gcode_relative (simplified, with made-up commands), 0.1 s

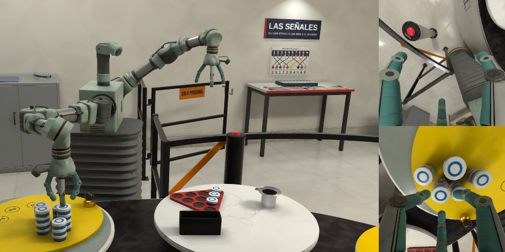R 19 -755 218, 0 0 -100, -23 97 0, 52, tips 0 -34 147, 30 17 147, -30 17 147. L 559 102 500, 0 0 -100, 0 -100 0, 142, tips 0 82 147, 71 -41 147, -71 -41 147. Base. Camera 394 -2067 837, 3 97 -26, 100 -2 4

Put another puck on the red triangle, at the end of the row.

T1 G91 G1 X0.1 Y-0.2 Z-3.8 A0.0 B0.0 C0.0 S52.4
